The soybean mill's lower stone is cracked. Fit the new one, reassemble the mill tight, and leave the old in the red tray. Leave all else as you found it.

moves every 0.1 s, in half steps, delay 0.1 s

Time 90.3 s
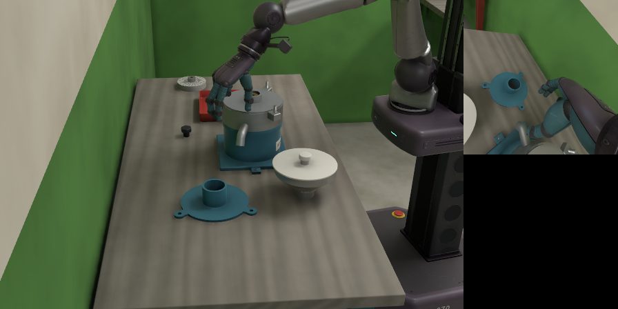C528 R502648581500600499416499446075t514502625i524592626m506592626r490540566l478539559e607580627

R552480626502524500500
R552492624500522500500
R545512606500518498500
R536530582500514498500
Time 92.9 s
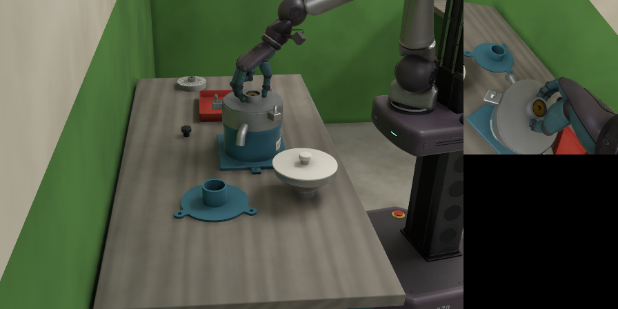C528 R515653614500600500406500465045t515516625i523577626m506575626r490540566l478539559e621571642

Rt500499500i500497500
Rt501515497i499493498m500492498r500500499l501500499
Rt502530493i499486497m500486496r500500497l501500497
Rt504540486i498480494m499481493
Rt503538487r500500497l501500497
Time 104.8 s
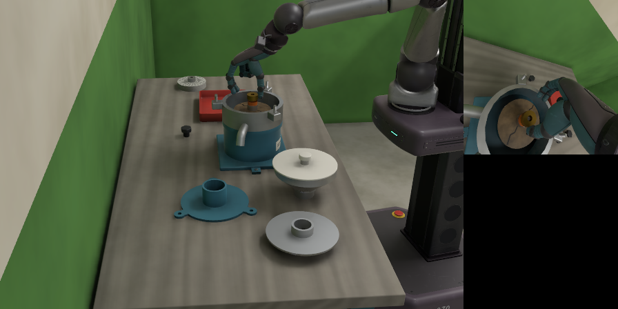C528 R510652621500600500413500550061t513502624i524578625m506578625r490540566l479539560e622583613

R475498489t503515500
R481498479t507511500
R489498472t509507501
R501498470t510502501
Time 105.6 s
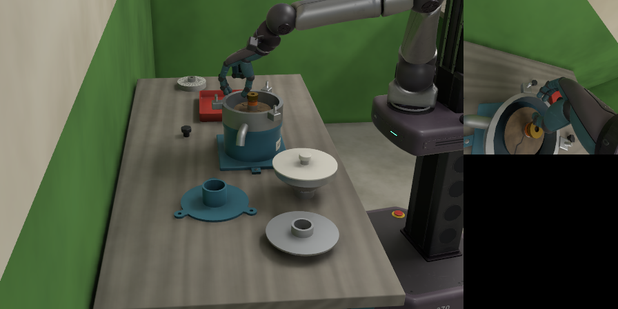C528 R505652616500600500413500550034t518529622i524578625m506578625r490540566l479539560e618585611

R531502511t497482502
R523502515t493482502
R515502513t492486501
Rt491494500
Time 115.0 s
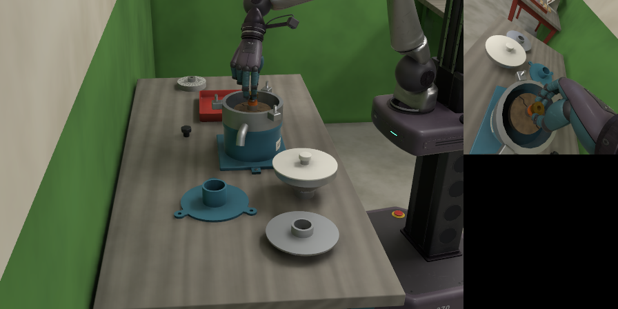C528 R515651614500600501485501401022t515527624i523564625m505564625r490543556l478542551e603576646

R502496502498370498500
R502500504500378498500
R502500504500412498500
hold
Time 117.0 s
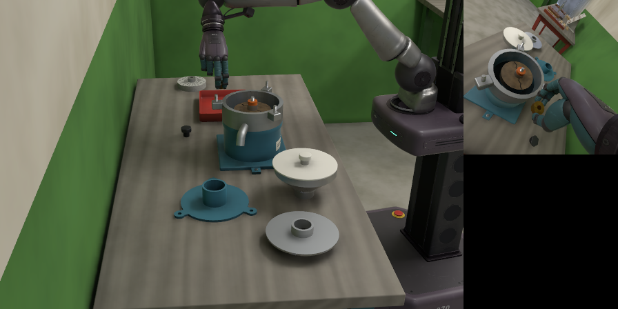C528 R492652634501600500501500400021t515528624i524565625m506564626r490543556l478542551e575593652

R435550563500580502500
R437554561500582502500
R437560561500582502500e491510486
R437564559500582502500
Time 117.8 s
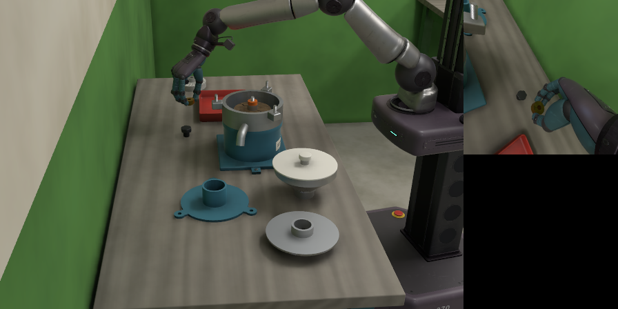C528 R468674654501600500418500443021t515528624i524565625m506564626r490543556l478542551e571597651

R469594529500554502500
R485578517502534502500e477536475
R496554506502516500500
R500528500
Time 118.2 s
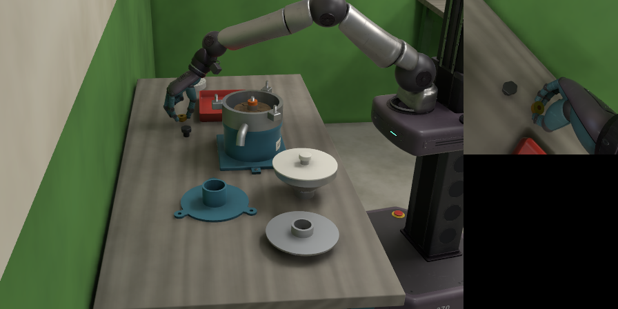C528 R463690659500600500405500470021t515528624i524565625m506564626r490543556l478542551e566604647

Rt502514497i498493498m500492497
hold
hold
Rt501515496
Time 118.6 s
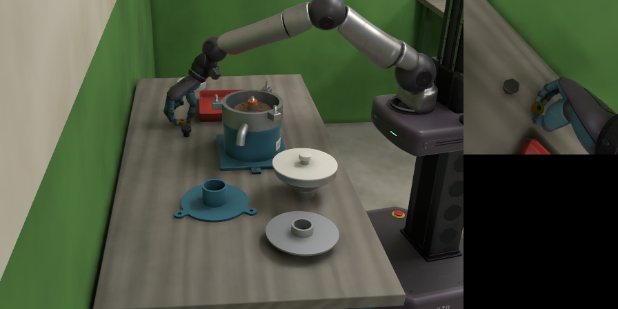C528 R463692659500600500404500471022t515528625i524565625m506564625r490543556l478542551e565606645

hold
R502500500
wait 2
Rt500507498i499496499m500496498
R502498500t500499500i500499500m500499500
Rt500498500i500502500m500502500
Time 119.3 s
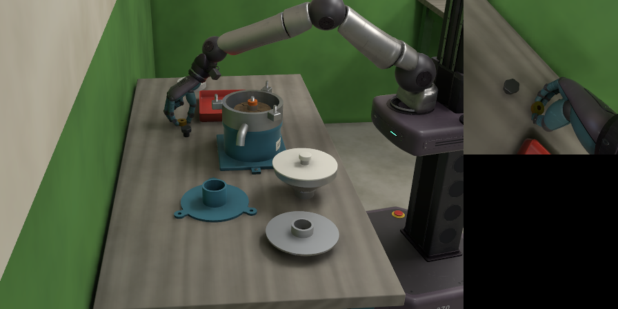C528 R463692659500600500404500471022t515527625i524565625m506564625r490543556l478542551e565606645

R502492500t500497500i500505500m500505500
R502474500t500491500i500511500m500512500r500499502l500499501
R506450496t500491500i500510500m500511500r500500504l501497503
R519424483500496502500t500494500i500506500r500499504l501498505
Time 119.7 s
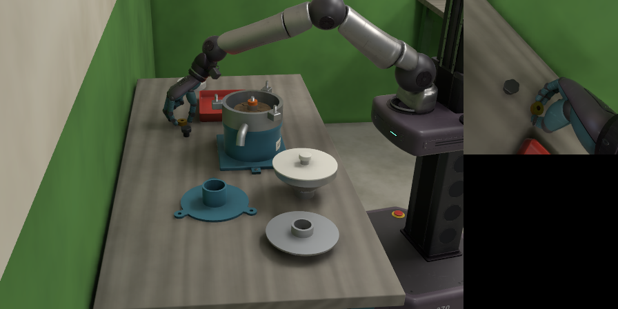C528 R463691659501600500404501471034t515522625i524571625m506570625r490543556l478541551e566605645

R537408468500492500500m501502500r500497504
R554400453500488500500r500498504l500500502
R566402445500486500500r500499505l500500502e571436473
R573410435500486500500t500501500
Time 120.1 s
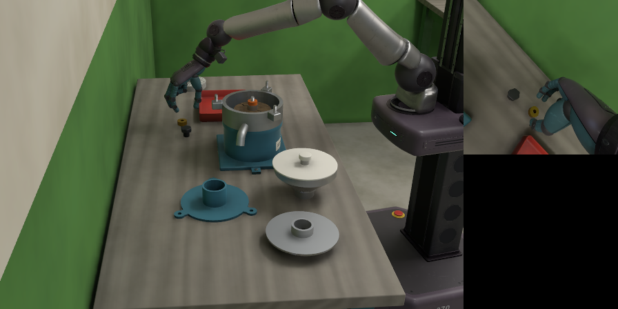C528 R468677654500600500405500468046t515516625i524577625m506577625r490540562l479539556e573597643

R579416430500484500500l500500502
R583422428500484498500r500500501
R585426428500484498500l500500502
R587432424500484498500
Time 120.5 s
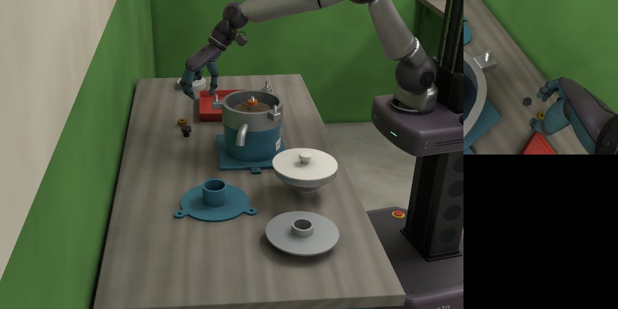C528 R481662643499600500409500459045t515517625i524577625m507577625r490540566l478539558e588585639

R588436422500482500500l501500501
R590442420500484500500
R592450420500484500500
R592464420498486498500
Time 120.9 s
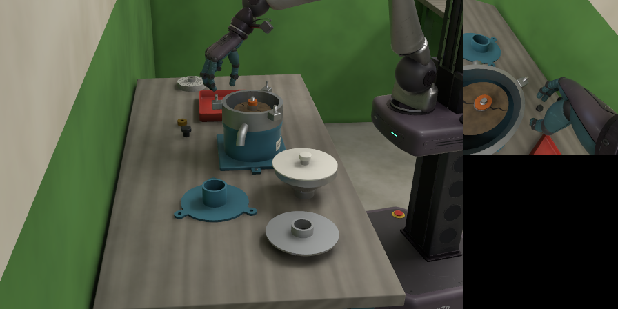C528 R496651630499600501413500450045t515517625i524577625m507577625r490540566l479539559e604577639

R587480424498488498500e573474511
R569510441500490498500
R548536460500492500500
R527554479
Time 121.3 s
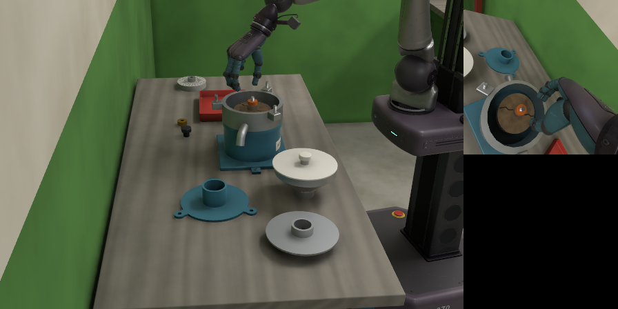C528 R511647617500600500417500444045t515517625i524577625m507577625r490540566l479539559e617572642

R512556491
R504538500
hold
R502504502
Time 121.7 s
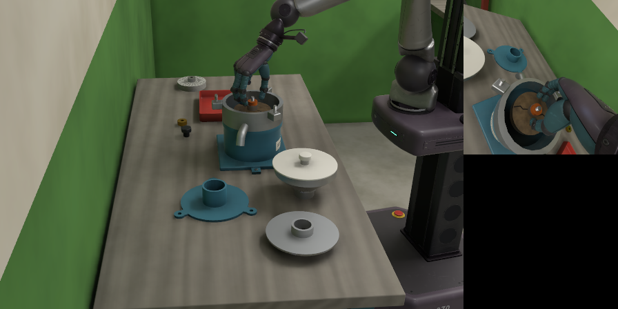C528 R515656614500600500418500442045t515517625i524577625m507577625r490540566l479539559e617572641

hold
hold
Rt500505500i500495500m500495500
hold
Rt500505500i500496500m500495500
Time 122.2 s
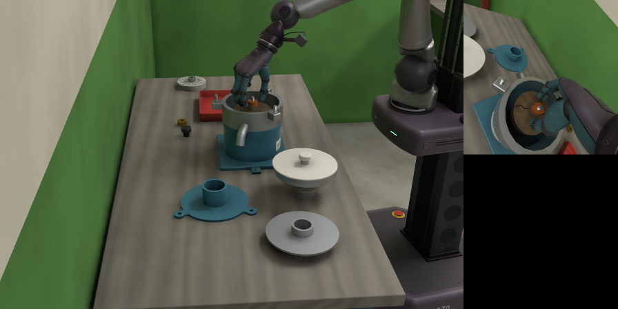C528 R515657614500600500418500442043t515518625i524576625m507576625r490540566l479539559e617572641

Rt500505500i500496500m500495500
Rt500505500i500496500m500495500
Rt500505500i500496500m500494500
Rt500505500i500496500m500494500
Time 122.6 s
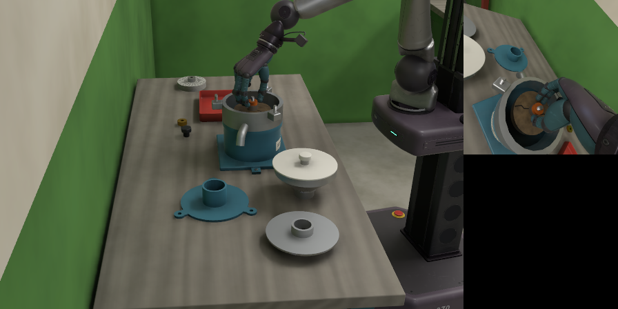C528 R515656614500600500418500442029t515525625i524569625m507569625r490540566l479539559e617572641

Rt500505500i500496500m500494500
Rt500500499i500496500m500494499
Ri500496500m500500499
Ri500496500
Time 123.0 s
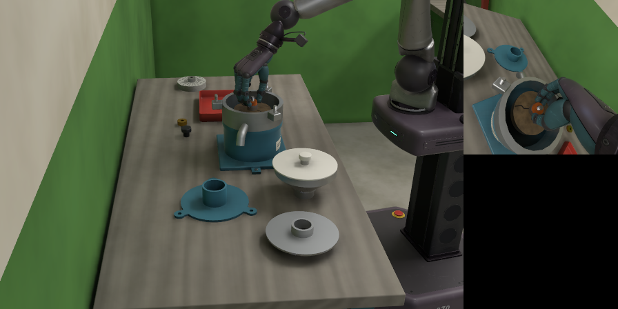C528 R515656614500600500418500442022t515527625i524564625m507563626r490540566l479539559e617572641

Ri500495500
Rt500504500i500499500m500497500
Rt500508499i499498499m499495499r500500498l500500498
Rr500500497
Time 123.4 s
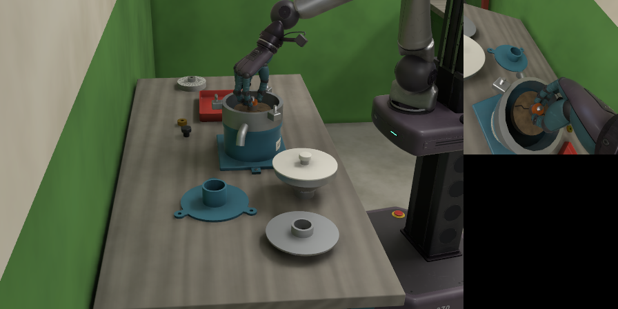C528 R515656614500600500418500442021t515526624i524562626m507564625r490540566l479539559e617572641

Rt501509497i499496498r500500497l501500497
Rt501510497i499495498m500495498r500500497
Rt500511497m500494497r500500497l501501498
Rr500500497l500500498
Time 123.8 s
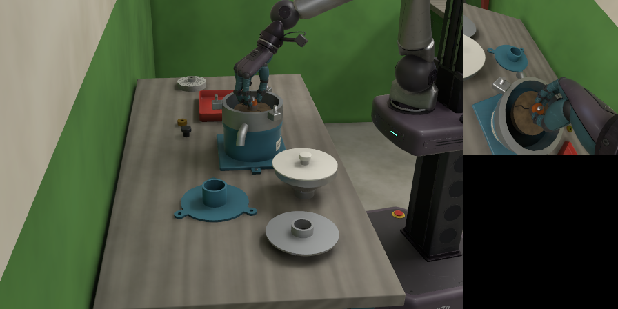C528 R515656614500600500418500442019t516528624i523562625m506563625r490540563l479539556e617572641

Rm500494498r500500497l500500498
Rl500500498
Rr500501497l500501498
hold
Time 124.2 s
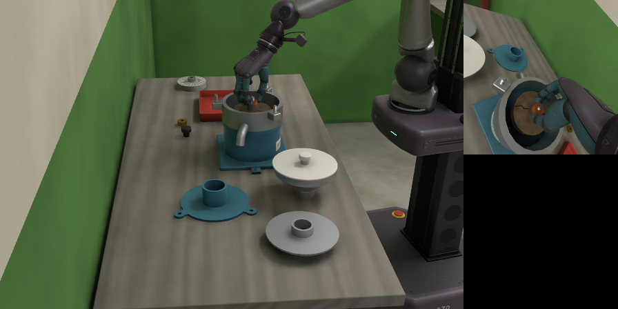C528 R515656614500600500418500442019t516528624i523562625m506563625r490540559l479540554e617572641

hold
R502498504r499501499l500501499
hold
hold
R500480504r500501499l500501499
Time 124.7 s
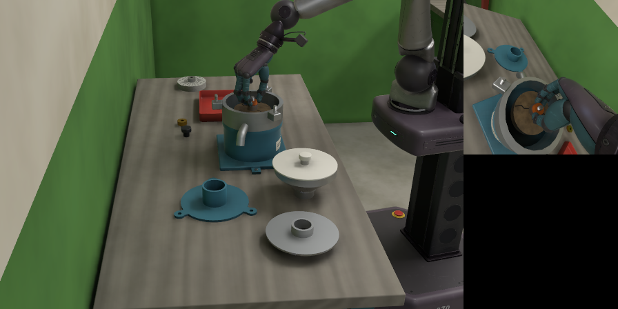C528 R515656614500600500418500442019t516529624i523562625m506563625r490541557l478541552e617572641

R500460504
R500442504i499494498m500493497r500502499
R498436506t500513497m500492497
R487436521500498500500t499511497i499495499m500493497
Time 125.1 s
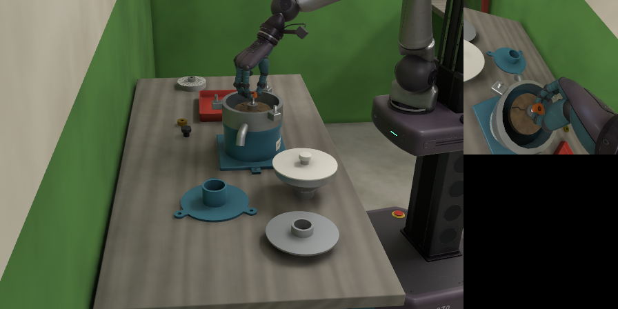C528 R515650614500600500418500442019t516529624i523561625m506563625r490543556l478542551e618571642

R472440537500494500500
R451466564500492500500i500496499
R436496583500490500500
R426530593500488500500e409532490
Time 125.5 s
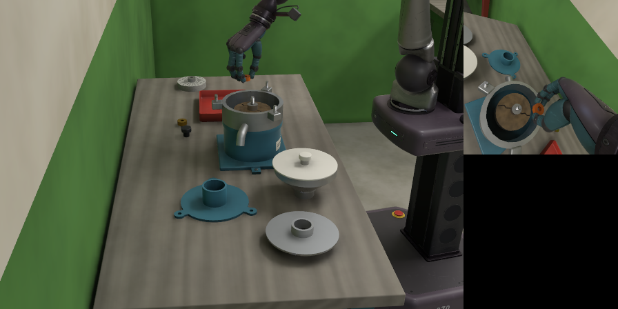C528 R509641621500600500420500440019t515528624i524561625m507563625r490543556l478542551e617572643

R426554593500486500500
R432576587500484500500t501513497i499495499m499492497
R440588579498484500500t501514496i499495498
R447600571498486500500t502516495i499494498m499491496
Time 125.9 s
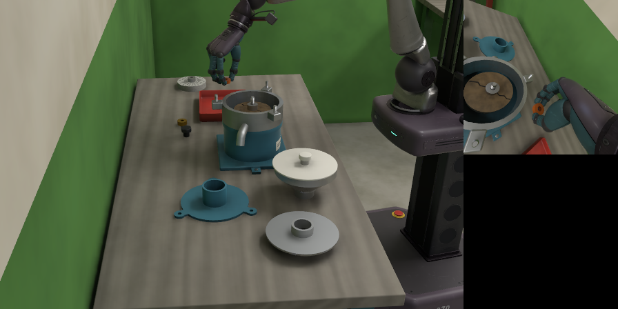C528 R496651636500600501426501433018t515529624i524561625m506563625r490543556l478542551e600578642

R453608562500486500500
R462618550500486502500t501515496
R470622539500488502500e423556522
R479622529500490502500e433554517
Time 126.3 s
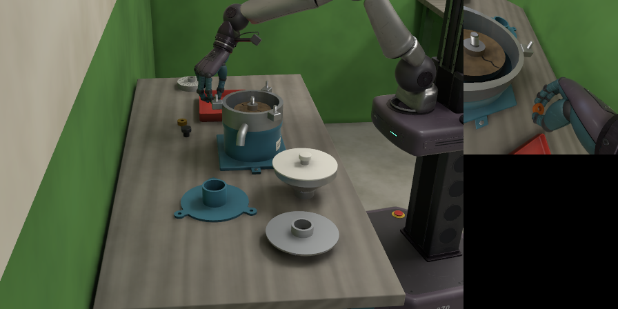C528 R487671646500600500432501427018t515529624i524560625m505563625r490543556l478542551e584586646

R487614519500490500500e441552513
R494594510t500510497i499497499m501493497
R500570506
R502540502
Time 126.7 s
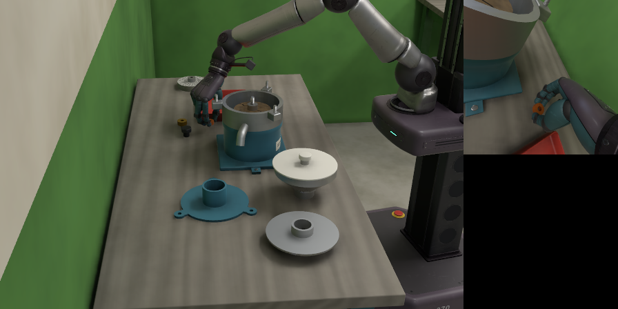C528 R484690649501600500436501423018t515528624i524561625m506563625r490543556l478542551e574595649

hold
hold
R502500500t500512497i499496499
Rt500511497
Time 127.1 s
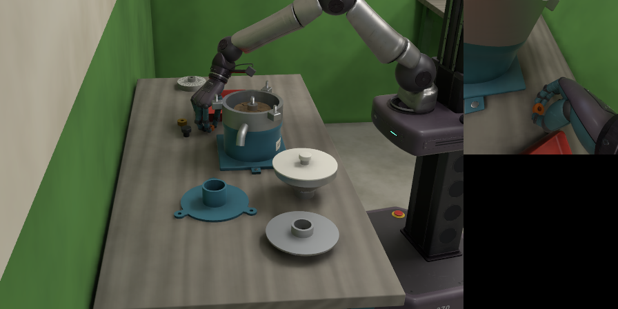C528 R485693649500600500436500423019t515528624i524561625m507563625r490543556l478542551e572597649

Rt500513497
Rt500506499i500498500m500496499
R502498500t501500500i501500500m500499500
Rt500498500i500502500m500502500
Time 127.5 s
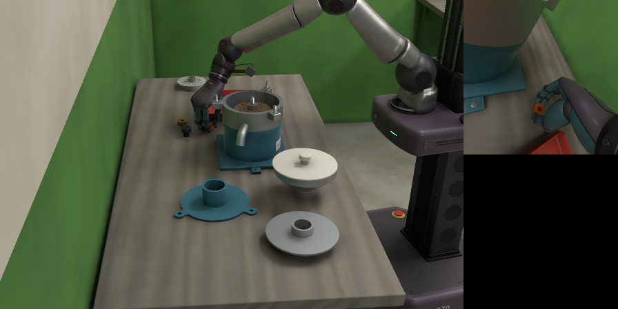C528 R485693649500600500436500423019t515528624i524561625m507563625r490543556l478542551e572597649

R502498500t500496500i500505500m500504500
R502484500t500490500i500513500m500513500r500499502l500499501
R502460500500502500500t500487500i500514500m500514500r500496504l501498505
R504426496500506502500t500493500m500509500r500499505l500499503
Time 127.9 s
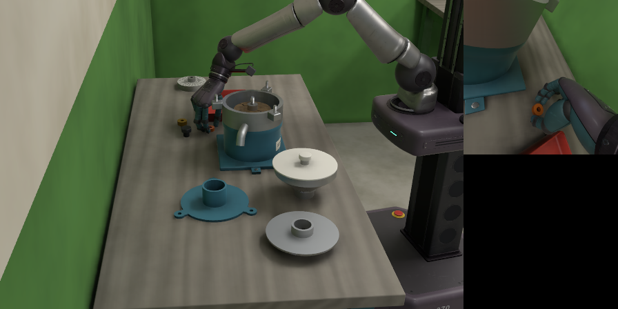C528 R485692649501600500436501423036t515520624i524570625m507572625r490542557l478542552e572597649

R510396492500514502500t500499500r500499503l501499505
R517378481500520500500m499500500r500501504l500500503e565448471
R527372471500524500500e574446465
R536376458500528500500r500500503l500500502
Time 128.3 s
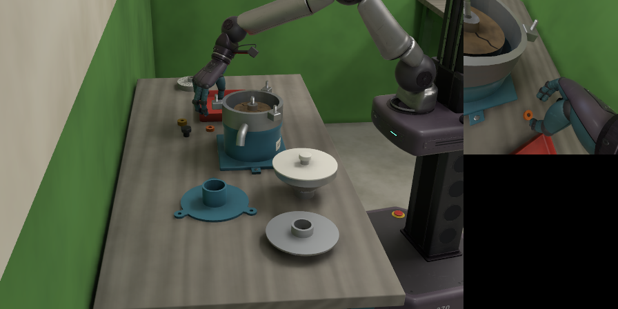C528 R486674647500600500430500429046t515516624i524577625m506577625r490541562l478540557e580589647

R544380448500530500500
R553390437500530500500r500500502
R561400429500530500500r500499501l501499501
R570416421500530500500r500499501
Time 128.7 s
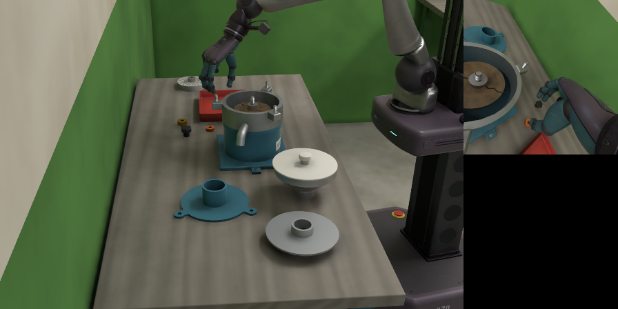C528 R494654638500600500418500443046t515517624i524577625m506577625r490541565l478540559e596580642

R576432412500530500500
R578458408500526500500
R576486408498524500500e584480490
R563522425498520498500e559490487
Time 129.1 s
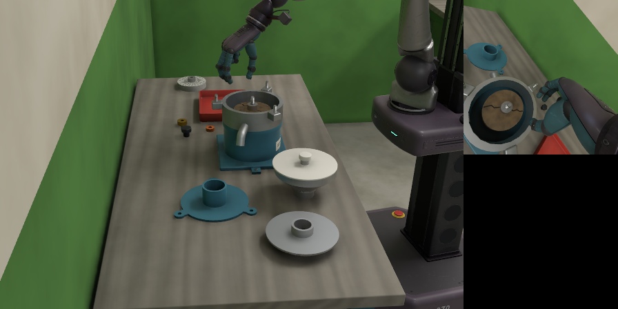C528 R507644623499600501410500457046t515517624i524577625m506577625r490540566l479539559e615573640

R544558448500514498500
R525578475500510498500
R512580489
R506560498
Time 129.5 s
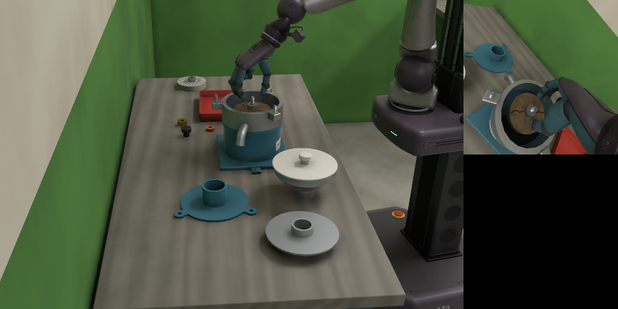C528 R515653614500600500406500465046t515517624i524577625m506577625r490540566l479539559e622572638

R502534502
hold
hold
hold
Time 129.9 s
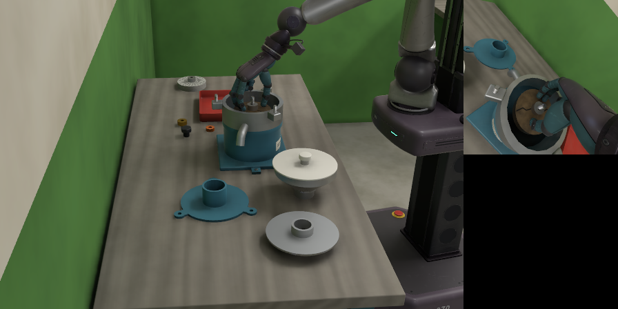C528 R515660614500600500406500466046t515517624i524577625m506577625r490540566l479539559e620573636

Rt500505500i500496500m500495500
hold
Ri500496500m500495500
Rt499504500i500496500m500495500
Ri500496500m500495500
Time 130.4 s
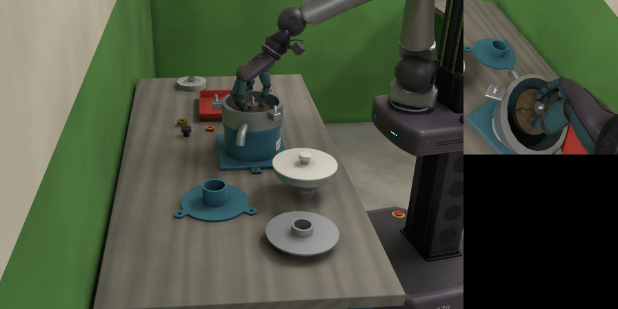C528 R515660614501600500406500466036t516521624i524572625m506572625r490540566l479539559e620573636

Rt500504500i500496500m500495500
Rt500504500i500496500m500495500
Rt500504500i500496500m500495500
Rt500504500i500496500m500495500
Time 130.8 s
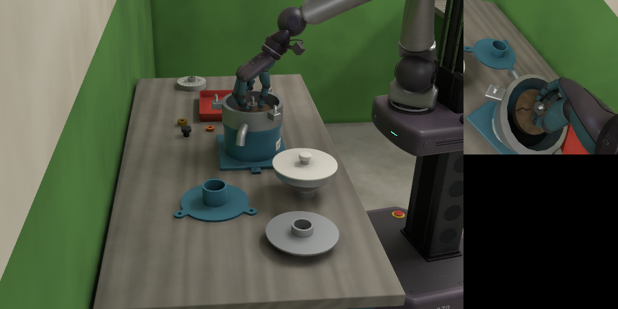C528 R515659614501600500406500466025t515526624i524567625m506566625r490540566l479539559e620573636

Rt500504500i500496500m500501500
Rt500499500i500496501
Rt500502499i499500500m500498499
Rt501515496i499495498m500491497r500500499l500500499
